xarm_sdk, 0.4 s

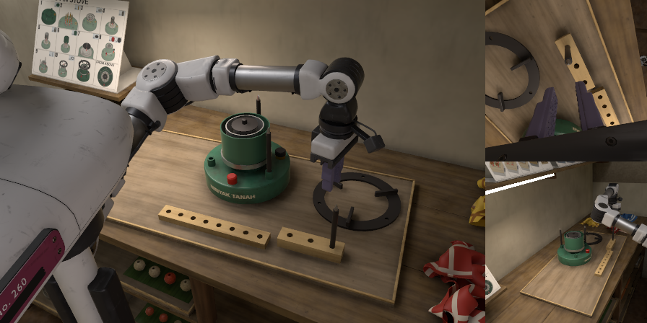R 533 -434 217, 0 1 -100, -92 40 0, 24. Base. Camera -163 -446 779, 77 22 -60, 23 -97 -5
arm.set_servo_cartesian([532.7, -434.2, 217.5, 179.9, 0.6, -113.5])
arm.set_gripper_position(185)
base.move(0.0, 0.0, 0.0)

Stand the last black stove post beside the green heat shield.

arm.set_servo_cartesian([517.1, -448.3, 158.0, 179.9, 0.8, -116.0])
base.move(-0.1, 0.1, 0.0)
